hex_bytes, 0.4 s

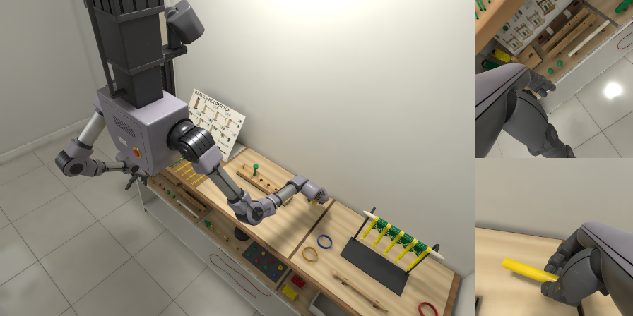R 470 1129 917, -9 97 24, 90 -2 43, 11, tips 14 30 124, 21 56 126, 5 55 125, -12 42 56, -28 39 51. L -485 1282 1075, -29 92 -26, -62 -39 -68, 96, tips 15 12 123, 26 -105 124, 5 -106 125, -16 -106 122, -40 -102 103. Base. Camera 2012, 5 69 72, 100 -7 0

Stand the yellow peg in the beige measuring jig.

9EB7077768306372FFFFF800800800800800800800800800800800800800800800800800800800800800000800800800800800800800800800800800800800800800800800800
